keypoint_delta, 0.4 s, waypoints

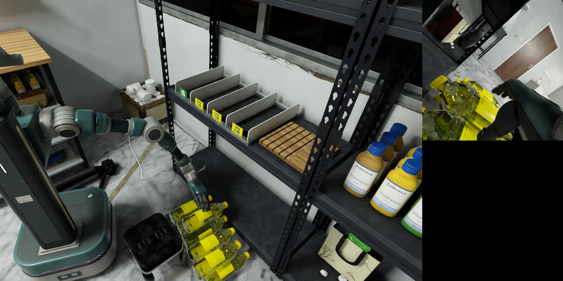R -27 1137 836, 11 86 -50, 51 -48 -71, 90, tips 15 -6 124, 21 97 127, 4 101 125, -13 100 121, -28 100 105. Base. Camera 1360, 1 64 77, 100 -1 0

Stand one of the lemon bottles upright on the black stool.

R501525485502497496497501503t500503500i500503499m500496500r500496500l500498501 B500500500
